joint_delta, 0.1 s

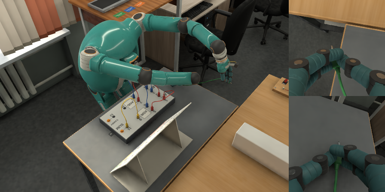R joints 107 12 -96 47 -28 89 130, 385 131 18, -74 27 -61, 5 93 35, 0, tips 0 -9 144, 12 -2 142, -12 11 147. L joints 117 35 -82 44 -99 84 -55, 724 156 164, 33 18 -92, 3 -98 -18, 0, tips 0 8 145, 12 1 143, -12 -12 147. Torso joints 433. Base. Camera 992 -930 1109, -44 55 -71, 81 58 -5

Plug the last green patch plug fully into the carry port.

R506504503508502499505500t500524485i500489493m500474487 L501500500501500500500500t500490496i500502500m500516492 B500500500
